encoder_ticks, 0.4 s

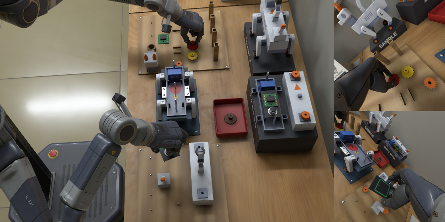R joints 51 66 -72 111 53 -83 29, 490 -156 145, 0 0 -100, 94 34 0, 44, tips 15 15 125, 23 73 125, 6 74 125, -10 41 59, -22 41 54. L joints 60 64 -84 82 48 -57 25, 587 318 23, 0 0 -100, -100 0 0, 2, tips 15 -33 125, 16 -58 127, 7 -43 74, -10 -40 66, -21 -39 60. Torso joints 518. Base. Camera 544 -688 1181, -4 53 -85, 100 -3 -7
2632,2798,1233,3315,2654,1109,2382,44,15,15,125,23,73,125,6,74,125,-10,41,59,-22,41,54,2731,2772,1087,2982,2597,1398,2331,2,15,-33,125,16,-58,127,7,-43,74,-10,-40,66,-21,-39,60,518,0,0,2048

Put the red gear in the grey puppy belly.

2632,2798,1233,3315,2655,1109,2382,29,15,21,124,23,69,125,6,72,125,-10,41,59,-21,41,54,2731,2774,1088,2984,2599,1395,2331,0,16,-45,121,18,-46,122,7,-43,69,-10,-40,61,-20,-40,55,518,0,0,2048
